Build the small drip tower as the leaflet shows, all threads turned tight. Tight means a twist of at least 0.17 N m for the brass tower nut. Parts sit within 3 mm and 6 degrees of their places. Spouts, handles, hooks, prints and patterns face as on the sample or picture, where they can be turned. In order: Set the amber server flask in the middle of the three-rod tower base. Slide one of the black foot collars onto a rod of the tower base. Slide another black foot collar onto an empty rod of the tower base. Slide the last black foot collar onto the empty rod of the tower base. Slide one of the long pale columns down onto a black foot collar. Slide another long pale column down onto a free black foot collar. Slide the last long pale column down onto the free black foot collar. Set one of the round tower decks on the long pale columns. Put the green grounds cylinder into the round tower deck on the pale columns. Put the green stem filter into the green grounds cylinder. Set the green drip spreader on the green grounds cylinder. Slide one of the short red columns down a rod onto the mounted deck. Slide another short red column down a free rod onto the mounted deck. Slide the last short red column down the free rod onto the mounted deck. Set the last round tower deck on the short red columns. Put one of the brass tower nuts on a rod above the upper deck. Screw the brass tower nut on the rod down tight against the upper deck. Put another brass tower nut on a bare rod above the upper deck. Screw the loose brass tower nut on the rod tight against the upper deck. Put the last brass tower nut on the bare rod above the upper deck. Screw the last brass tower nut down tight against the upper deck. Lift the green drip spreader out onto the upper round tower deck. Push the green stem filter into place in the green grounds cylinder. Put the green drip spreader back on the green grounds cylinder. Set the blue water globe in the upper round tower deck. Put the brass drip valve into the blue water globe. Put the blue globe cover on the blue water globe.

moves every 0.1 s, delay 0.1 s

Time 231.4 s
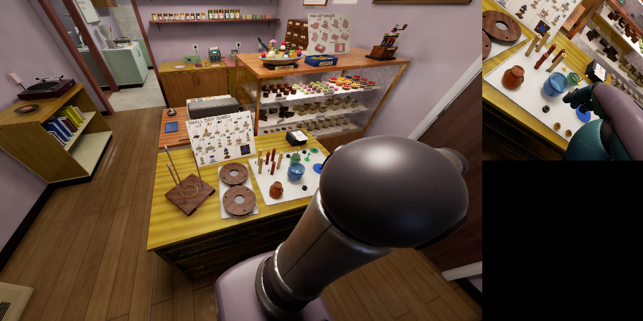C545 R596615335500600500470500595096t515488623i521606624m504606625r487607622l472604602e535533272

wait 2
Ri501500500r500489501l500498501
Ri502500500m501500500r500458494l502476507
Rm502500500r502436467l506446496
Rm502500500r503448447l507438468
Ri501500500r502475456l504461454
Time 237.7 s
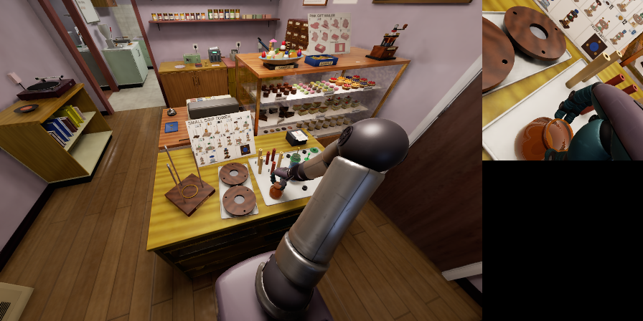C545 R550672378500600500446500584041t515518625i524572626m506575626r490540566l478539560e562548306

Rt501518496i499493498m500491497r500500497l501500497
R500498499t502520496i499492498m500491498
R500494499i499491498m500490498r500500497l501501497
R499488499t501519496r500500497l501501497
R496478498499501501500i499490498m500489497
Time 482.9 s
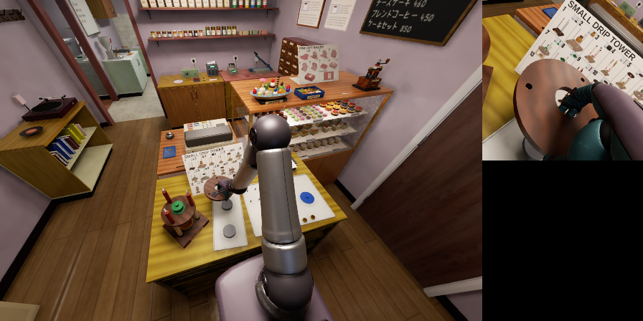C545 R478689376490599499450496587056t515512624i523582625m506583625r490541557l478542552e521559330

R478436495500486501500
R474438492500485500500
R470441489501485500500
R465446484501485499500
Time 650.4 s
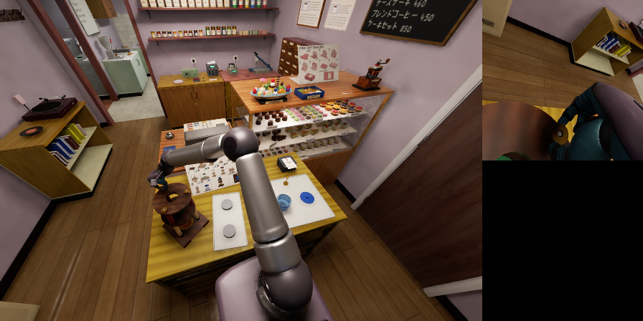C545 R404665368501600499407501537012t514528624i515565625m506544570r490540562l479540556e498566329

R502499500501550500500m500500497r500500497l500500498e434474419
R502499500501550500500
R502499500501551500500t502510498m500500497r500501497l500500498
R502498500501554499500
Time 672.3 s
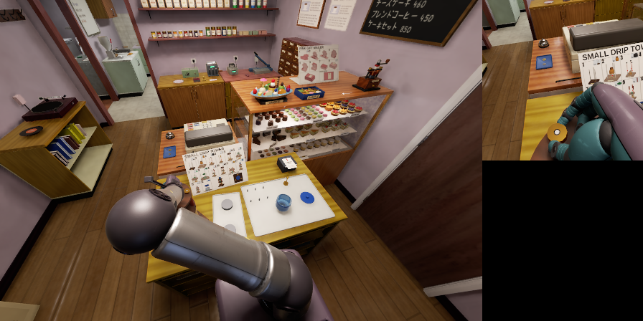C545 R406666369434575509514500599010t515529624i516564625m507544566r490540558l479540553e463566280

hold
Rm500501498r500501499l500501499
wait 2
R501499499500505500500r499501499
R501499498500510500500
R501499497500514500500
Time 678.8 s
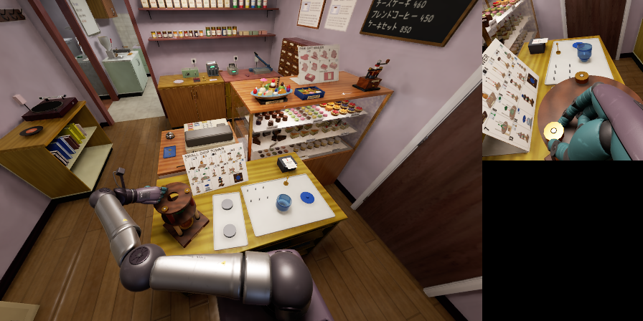C545 R406666367502575567600499498008t517531623i515564625m507545563r490543556l478541551e444618275

hold
hold
R503498501501492501500
R504498501501485501500t508539480
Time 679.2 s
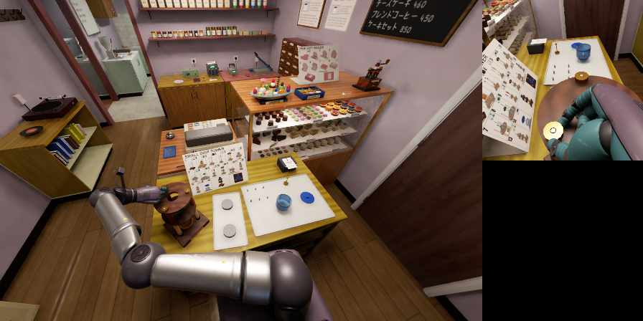C545 R406666367502575566600499499008t517531623i515564625m507545563r490543556l478541551e444618275

R505497501501479501500
R504497501500478501500t505530487i506470486
R503497501500484501500t501511497i502490497
Rt498499500i500502501
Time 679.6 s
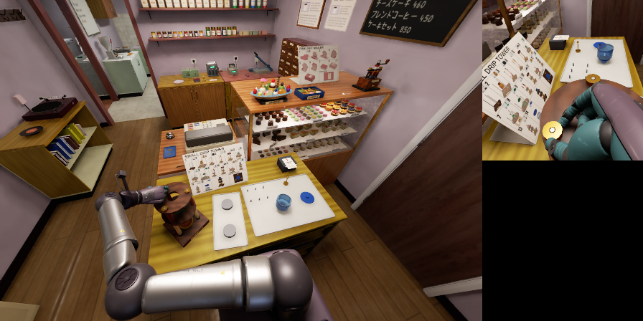C545 R406666368487575565598500519009t520530624i515563624m507545563r490543556l478541551e444615264

Rt498497500i500504501
Rt499496499i500506500
Rt498492500i500509500m500499505r500499502l500499501
Rt498493500i500509500m500498507r500498506l501498505
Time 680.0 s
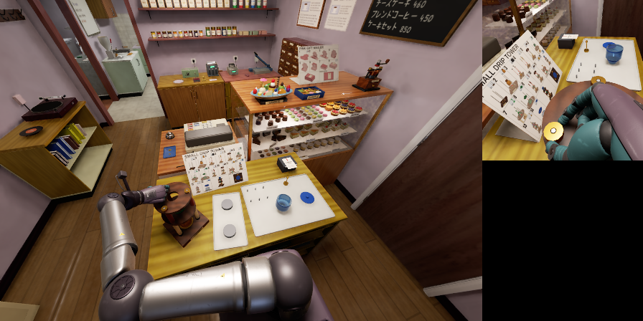C545 R406666368484575565597500524017t518525623i515569625m507544564r490543557l478541551e444614260

Rt498496501i500503501m500498508r500499504l500499504
Ri500499500m500500506r500499503l500499503
Rt499500500m499501505r500500502l500500502
hold
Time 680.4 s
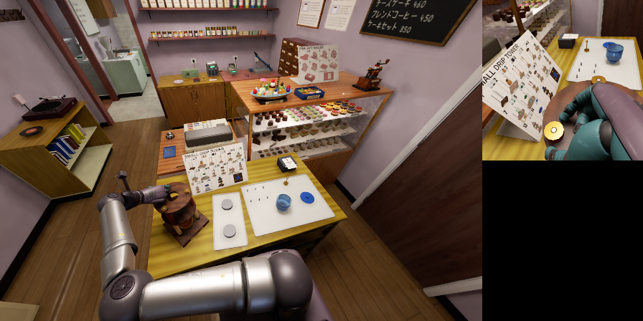C545 R406666368484575565597500524022t516521624i515572625m507543572r490541561l478540556e444614260

Rt499500500r500500502l501500502
Rm500500501r500500502
Rr500500502l500500502
Rr500500502l500500502
R502496499
R502490498r500499501
R502479497500499500500t500505500i500496500r500499501
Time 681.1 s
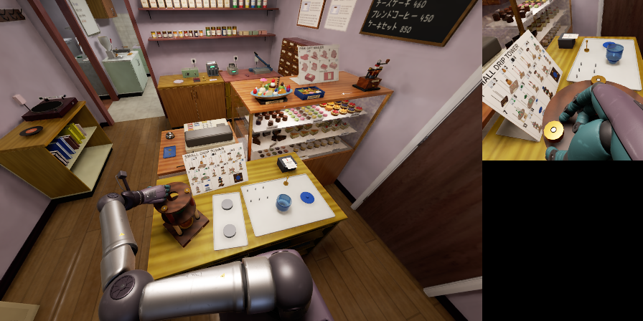C545 R406666368484575565597500524022t515521624i515572625m506543574r490541565l478539559e444614260

R503468495500498500500
R506457495500496500500i500496500e504478487
R511448494500494500500t500504499i500496499
R519445494500490500500t501517496i502483496m500500498r500501498l501500498
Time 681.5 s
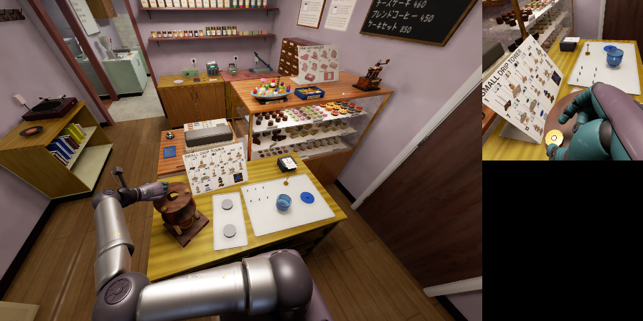C545 R407655366482575564596500527016t515525624i515569625m506543574r490540566l478539559e446606255

R528448491500486500500t500506499i500494499m500501500r500500499l501500500
R538457490501482500500t501517495i502484495m500500498r500500498l501500498
R545468487502480501500t499491502i498509502m500500501r500500501l500500501
R549480487502478501500
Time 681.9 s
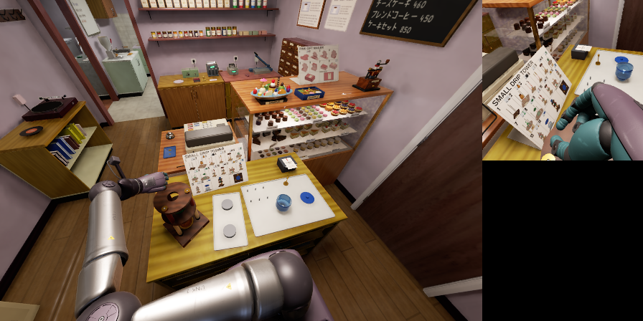C545 R415639364471575560590500543000t516539621i517555622m506543573r490540564l479539558e453591242

R550490486503478502500
R550501486503478502500
R549509485504478503500
R547517485504478503500
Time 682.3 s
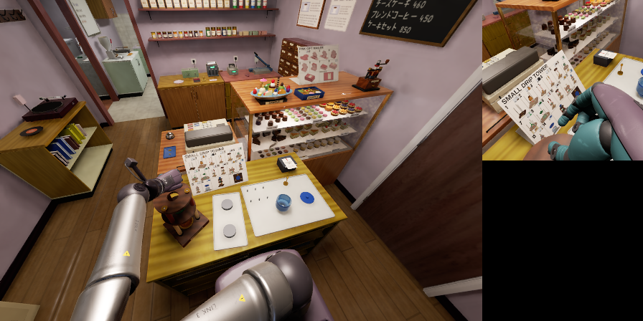C545 R428635360457573553578501562013t515527624i515566625m506543574r490540566l479539559e462580233

R545524485505479504500
R541532485505480505500
R536540484505480507500
R527547483506482509500
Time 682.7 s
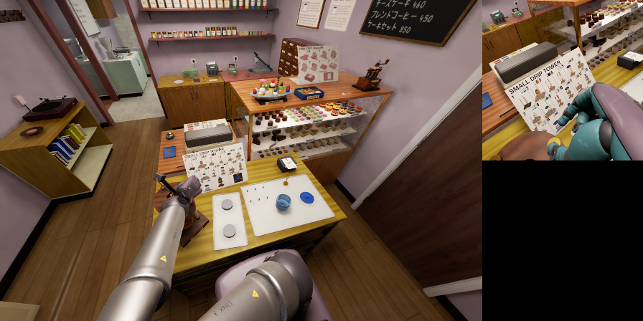C545 R443643354441568544560500580013t515527624i515567625m506543574r490540566l479539559e472566233

R519553483506485511500e468519536
R507556483507490512500
R498559483506495514500
R489557485507501514500
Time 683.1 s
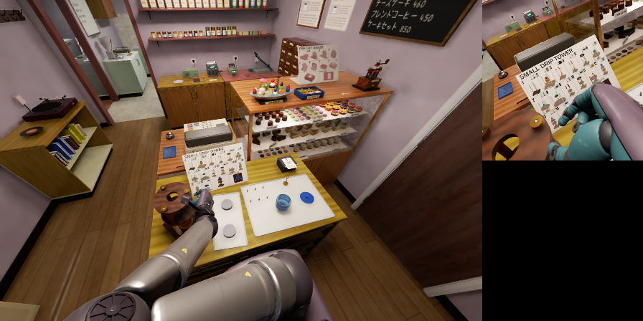C545 R449659348427558537545500590013t515526624i515567625m506543574r490540566l479539559e464569244

R485554487507507515500e470585472
R484547489507512513500
R485540489507515512500e497563462
R489531491505514509500e501541475
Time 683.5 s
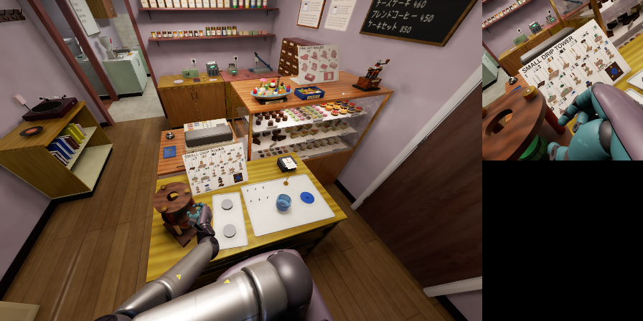C545 R444679344421540547551500586013t515526624i515567625m506543574r490540566l479539559e452602235

R493523493504512507500e500522489
R497515495502509504500
hold
hold
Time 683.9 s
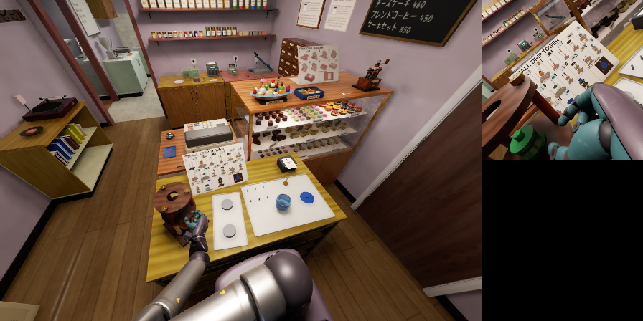C545 R441687342426532559562500579013t515526624i515567625m506543574r490540566l479539559e452608232

hold
hold
R498499503
R494499507
R488499512
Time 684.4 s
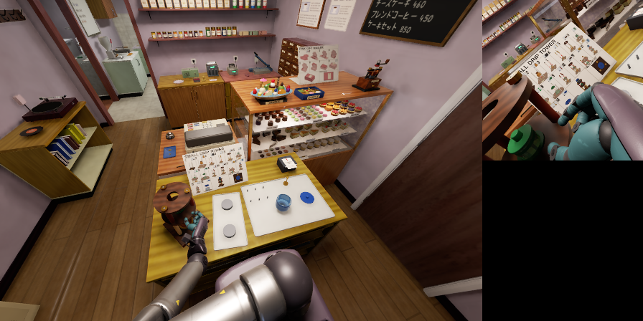C545 R441687342426532559563500578013t515526624i515567625m506543574r490540566l479539559e452608233

R484500515500500501500
R481500518
R479500520
R479499520
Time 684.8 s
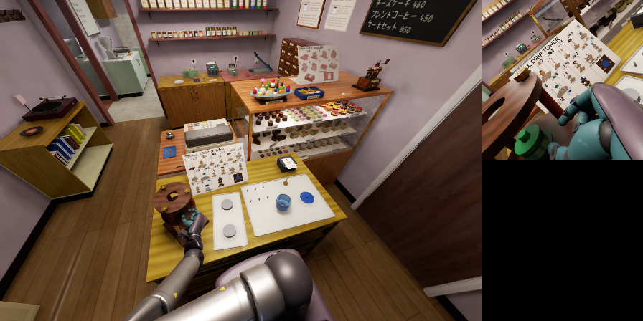C545 R436687346426531560563500578013t515526624i515567625m506543574r490540566l479539559e450608236

R480499518e495504513
R482499516e496505510
R483499514
R485499513
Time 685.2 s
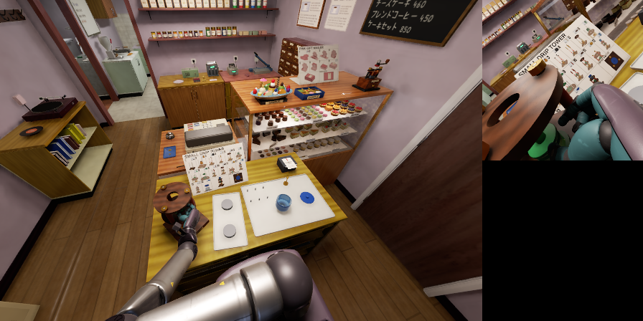C545 R428687353426531560563500578013t515526624i515567625m506543574r490540566l479539559e448609241

R486499512
R488500511
R490500509
R493499507
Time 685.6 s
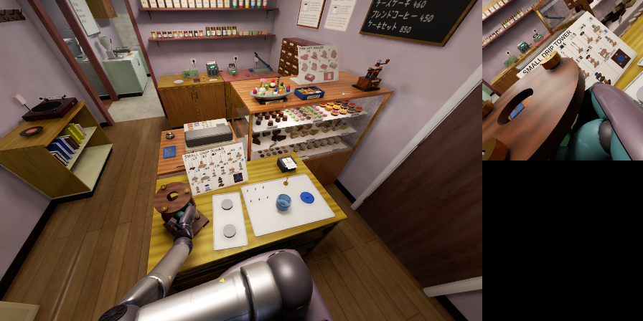C545 R423687357426531559563500578013t515526624i515567625m506543574r490540566l479539559e447609245

R495499504
hold
hold
R501499500
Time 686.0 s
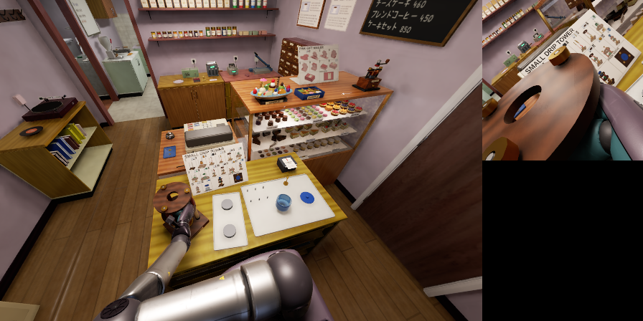C545 R421687359426531559563500578013t515526624i515567625m506543574r490540566l479539559e447610247

Rt500505500i500497500
hold
Ri500497500
Rt500504500i500496500
hold
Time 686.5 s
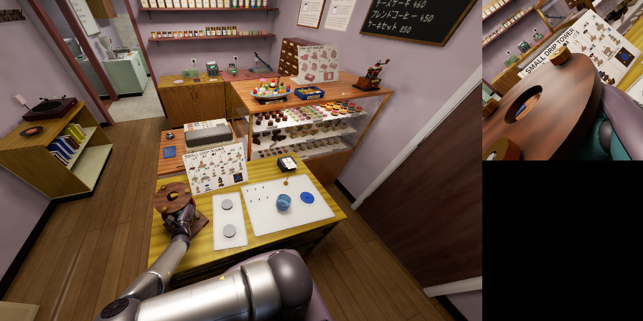C545 R420687359426531559563500578008t515531624i515564625m506543574r490540566l479539559e447610247

Rt500501500i500496500
Ri500499500
Rt501505499i501495499m500500499r500500499l500500499
Rt501510497i501492497m500500497r500500497l500500497
Rt501512497i501490497l501500497
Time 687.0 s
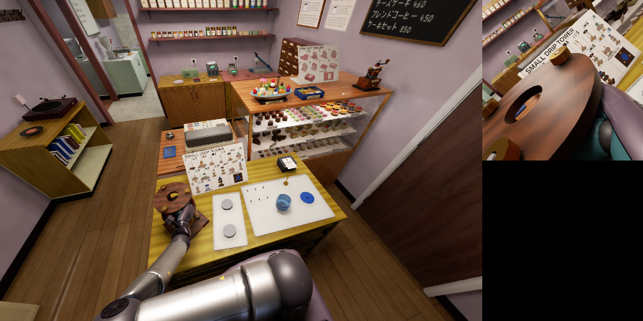C545 R420687359426531559563500578005t515532624i516561625m506543573r490540565l478540558e447610247

Rt501512497i502490497m500500497r500500497
Rm500500497r500500497l501501498
R502499499m500500497l500500498
R502499498m500500497r500500497l500500498
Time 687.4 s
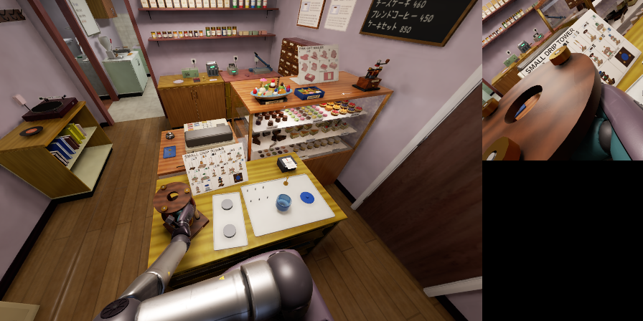C545 R420687359426531559563500578004t515533624i516561625m506544569r490540561l479540555e447610247

Rm500500497r500500497l500500498
R501499498
R501499498i501489497m500500497r500501497l500501498
hold
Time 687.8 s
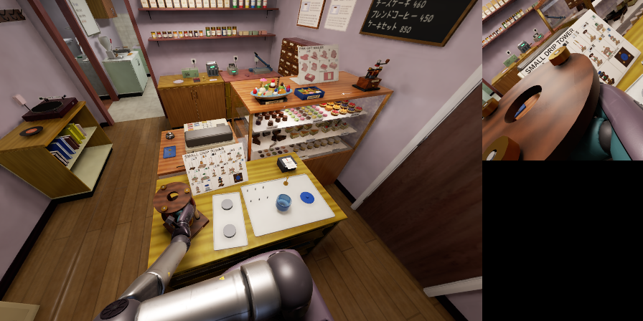C545 R421687359426531560563500578004t515534624i516561625m506544566r490540559l479540553e447609246

hold
Rm500501498r500501499l500501499
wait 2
Rr499501499
hold
Rt501508497i501492497
Rt500503499i500497499r501500500
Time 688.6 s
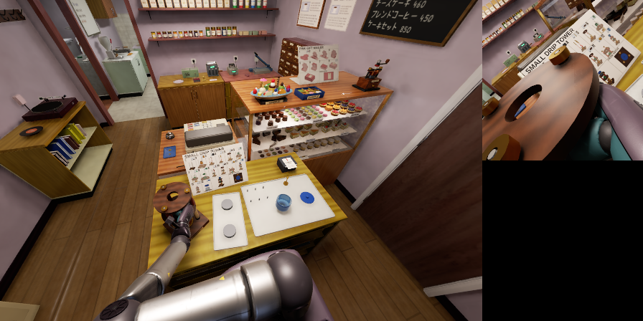C545 R420687358426531559563500578004t515534624i516561626m506545563r490542556l478542551e447609246

Rt500499500i500501500
Rt500497500i500503500
Rt500495500i500505500
Rt500493500i499506500m500500502r500499504l501498502
